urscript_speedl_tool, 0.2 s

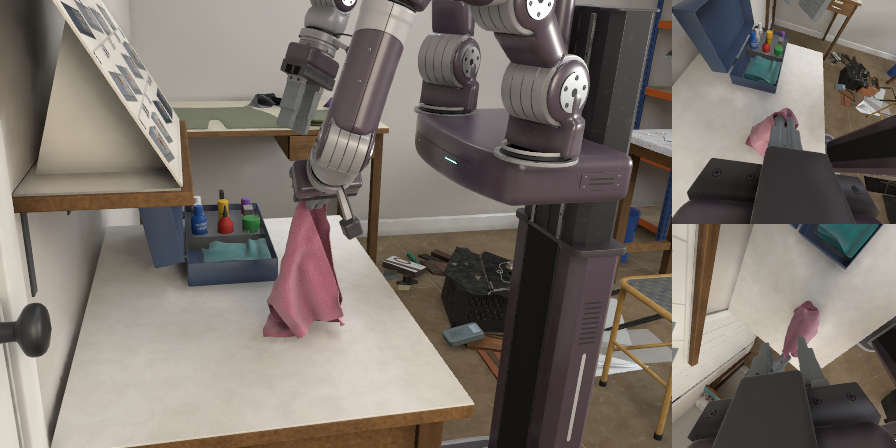R -64 221 1080, -27 92 -27, 49 38 79, 37. L -25 323 990, -18 58 79, 96 -5 26, 2. Base. Camera 574, 1 35 94, 100 -3 0

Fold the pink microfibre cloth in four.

speedl(in_tool([0.045, 0.068, 0.009, 0.08, 0.08, -0.61]), a=5) # right
rq_move(150) # right
speedl(in_tool([0.000, -0.002, -0.001, 0.04, -0.02, 0.02]), a=5) # left
rq_move(255) # left
set_base([0.000, 0.000, 0.00])
